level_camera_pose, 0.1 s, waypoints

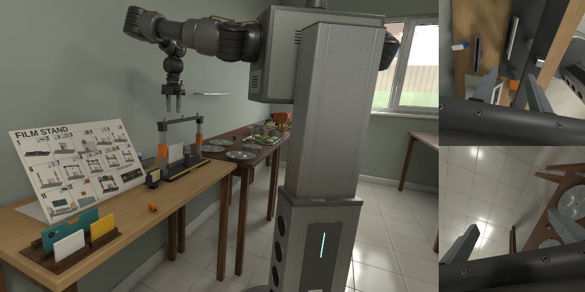R 475 48 1369, 0 100 0, -99 0 -13, 110. L -219 114 1204, 1 100 0, 90 -1 -44, 44. Camera 417, 1 23 97, 100 -4 0
R619512592500600500401500487110 L445529551501600500590499456044

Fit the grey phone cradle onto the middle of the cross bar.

R618512592500600500401500488110 L427546549500600499590500456044
